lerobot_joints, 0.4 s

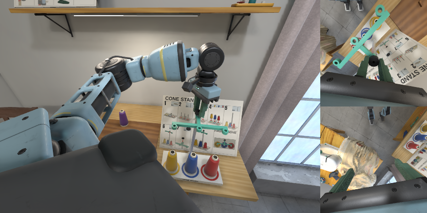R joints 127 33 -74 96 -65 115 -108, 401 -159 498, 0 0 -100, 0 100 0, 110. L joints 111 55 -84 99 95 -101 30, 476 315 323, 2 1 -100, 25 97 1, 26. Torso joints 494. Base. Head 53 34. Camera 98 70 636, 50 66 -56, 80 -61 0
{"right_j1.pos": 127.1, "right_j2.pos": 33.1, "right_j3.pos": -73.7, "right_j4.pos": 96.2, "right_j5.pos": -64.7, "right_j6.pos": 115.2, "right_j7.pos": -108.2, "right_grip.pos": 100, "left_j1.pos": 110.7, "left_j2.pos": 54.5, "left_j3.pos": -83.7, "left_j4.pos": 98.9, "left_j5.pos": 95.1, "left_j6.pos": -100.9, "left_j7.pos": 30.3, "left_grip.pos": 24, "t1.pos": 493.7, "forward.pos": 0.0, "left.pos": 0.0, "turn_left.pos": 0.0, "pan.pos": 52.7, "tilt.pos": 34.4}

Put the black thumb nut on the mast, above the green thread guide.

{"right_j1.pos": 127.2, "right_j2.pos": 33.1, "right_j3.pos": -73.7, "right_j4.pos": 96.2, "right_j5.pos": -64.7, "right_j6.pos": 115.2, "right_j7.pos": -108.2, "right_grip.pos": 100, "left_j1.pos": 110.0, "left_j2.pos": 54.6, "left_j3.pos": -82.8, "left_j4.pos": 99.0, "left_j5.pos": 94.5, "left_j6.pos": -101.3, "left_j7.pos": -19.4, "left_grip.pos": 0, "t1.pos": 493.4, "forward.pos": 0.0, "left.pos": 0.1, "turn_left.pos": 0.0, "pan.pos": 52.6, "tilt.pos": 34.4}
